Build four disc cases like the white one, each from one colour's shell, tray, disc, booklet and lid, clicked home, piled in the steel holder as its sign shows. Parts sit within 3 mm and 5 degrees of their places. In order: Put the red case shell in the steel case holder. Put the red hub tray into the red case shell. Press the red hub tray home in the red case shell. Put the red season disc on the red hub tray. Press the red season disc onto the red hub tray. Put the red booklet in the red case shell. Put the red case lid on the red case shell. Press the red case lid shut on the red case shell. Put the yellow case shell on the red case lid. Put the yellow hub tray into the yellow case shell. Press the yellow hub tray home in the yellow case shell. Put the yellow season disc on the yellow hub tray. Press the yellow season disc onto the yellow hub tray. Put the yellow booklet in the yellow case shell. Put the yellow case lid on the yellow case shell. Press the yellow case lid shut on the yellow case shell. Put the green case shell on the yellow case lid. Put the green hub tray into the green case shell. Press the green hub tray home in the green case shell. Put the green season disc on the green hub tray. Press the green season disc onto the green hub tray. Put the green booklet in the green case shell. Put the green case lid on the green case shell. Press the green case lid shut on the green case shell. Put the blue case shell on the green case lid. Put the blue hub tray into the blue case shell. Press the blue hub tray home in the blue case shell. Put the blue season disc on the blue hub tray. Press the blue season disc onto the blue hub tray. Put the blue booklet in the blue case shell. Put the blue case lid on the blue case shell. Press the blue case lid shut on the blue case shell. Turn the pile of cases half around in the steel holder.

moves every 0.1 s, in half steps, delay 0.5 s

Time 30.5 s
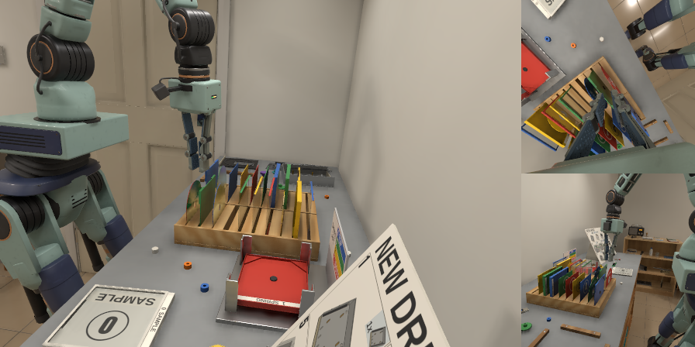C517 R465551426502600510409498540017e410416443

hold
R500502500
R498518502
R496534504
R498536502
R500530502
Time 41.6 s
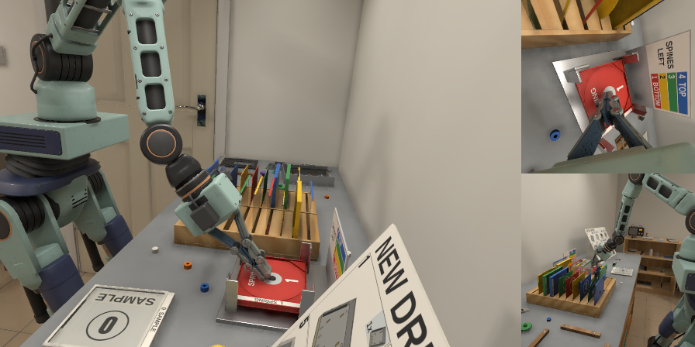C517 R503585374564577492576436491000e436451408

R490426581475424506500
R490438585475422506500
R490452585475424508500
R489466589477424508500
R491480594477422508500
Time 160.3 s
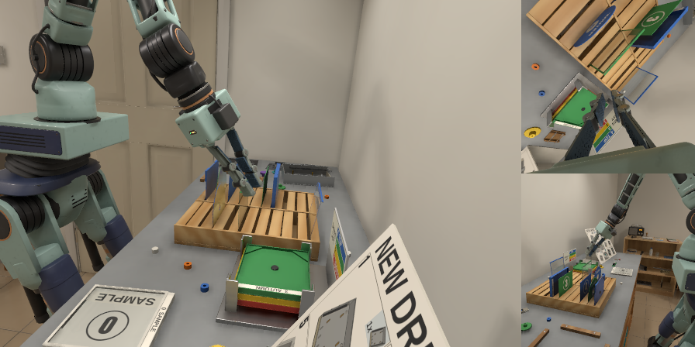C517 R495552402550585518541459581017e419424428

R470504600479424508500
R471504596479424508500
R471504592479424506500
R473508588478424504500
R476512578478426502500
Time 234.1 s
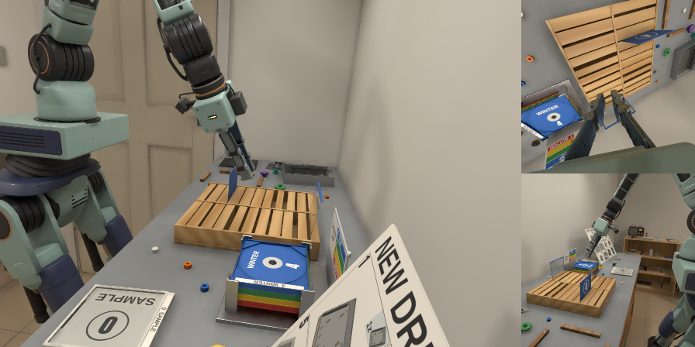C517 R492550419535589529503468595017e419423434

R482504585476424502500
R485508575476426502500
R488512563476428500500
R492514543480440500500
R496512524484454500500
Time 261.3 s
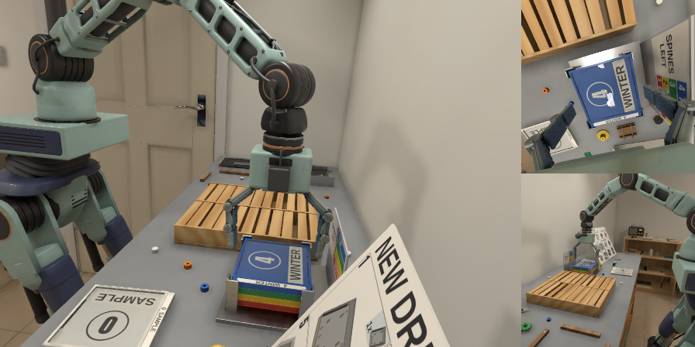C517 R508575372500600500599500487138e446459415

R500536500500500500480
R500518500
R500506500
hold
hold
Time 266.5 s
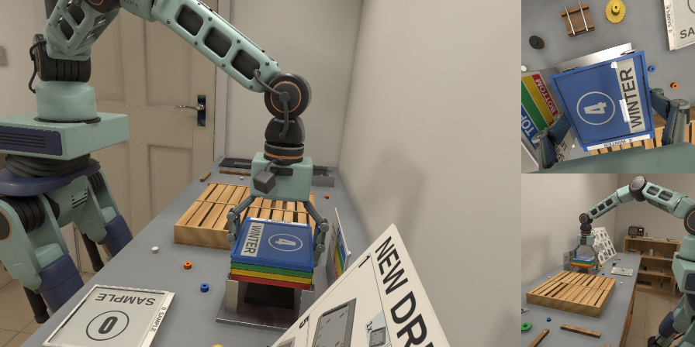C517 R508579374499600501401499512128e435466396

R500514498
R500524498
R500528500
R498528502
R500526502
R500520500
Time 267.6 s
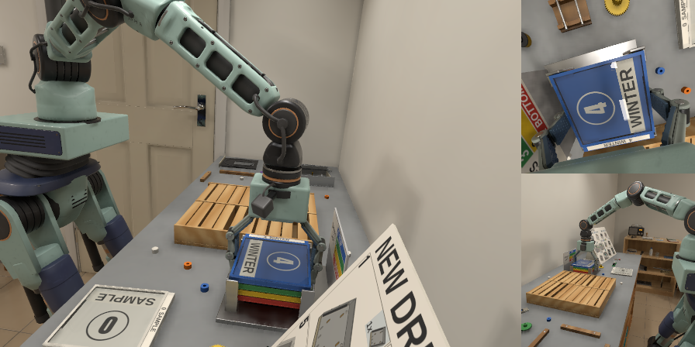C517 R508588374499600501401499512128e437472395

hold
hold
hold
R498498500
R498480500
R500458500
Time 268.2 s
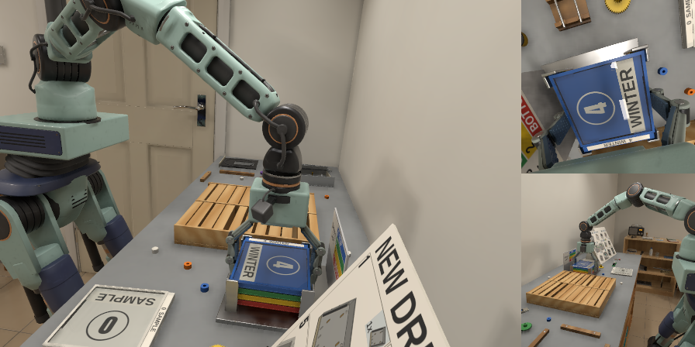C517 R508590374499600501401499512129e438473395

R500438502
R498426502e480460502
R490422501
R478424502
R461430506
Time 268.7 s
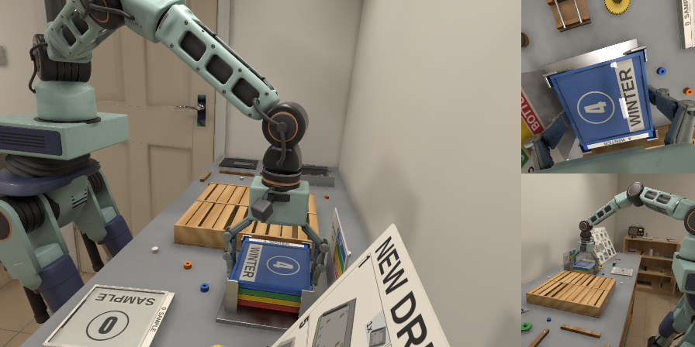C517 R508588374499600501401499512138e437472395

R449440505
R453454506
R465466505500498502500
R482482502
hold
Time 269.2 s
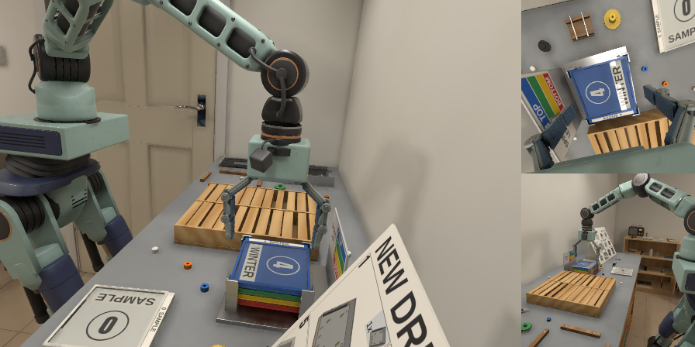C517 R506569374499600501401499512138e431459396

hold
hold
hold
hold
hold
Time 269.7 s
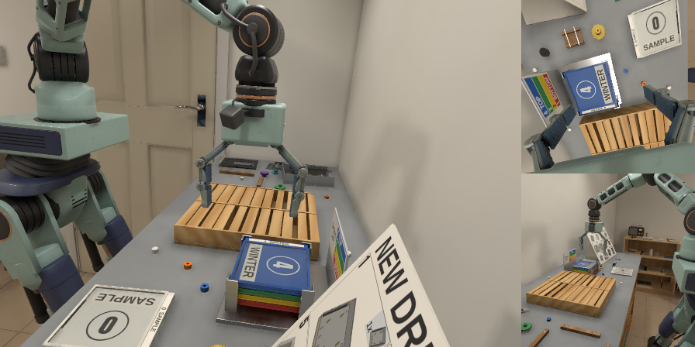C517 R496557375499600500401499511138e422447398

hold
hold
hold
hold
hold
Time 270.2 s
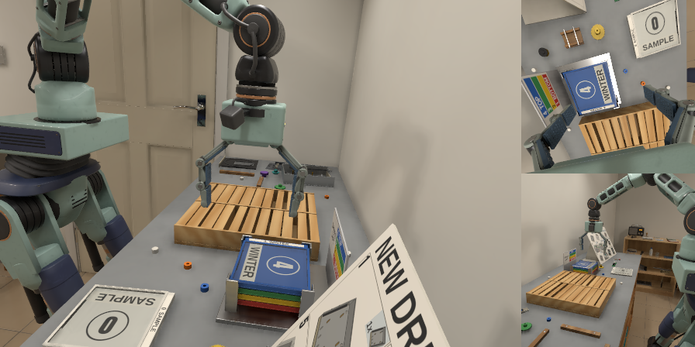C517 R496557375499600500401498511138e422447398

hold
hold
hold
hold
hold
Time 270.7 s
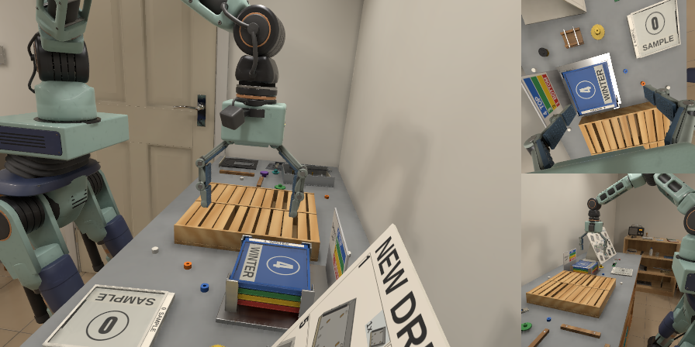C517 R496557375498600500401498511138e422447398

done
